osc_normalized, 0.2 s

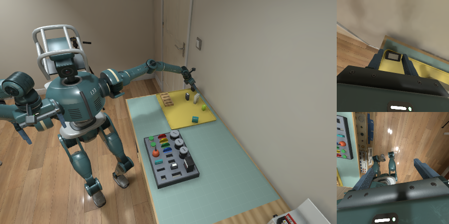R 355 -218 455, 0 0 -100, 0 -100 0, 110. L 128 916 54, 13 51 -85, 97 -25 0, 52. Base. Camera 1002 -220 984, -54 52 -66, 68 73 2

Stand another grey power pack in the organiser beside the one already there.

[0.000, 0.000, 0.000, 0.000, 0.000, 0.000, -1.00, 0.000, 0.000, -0.003, 0.000, 0.000, 0.000, 0.05, 0.000, 0.000, 0.000]
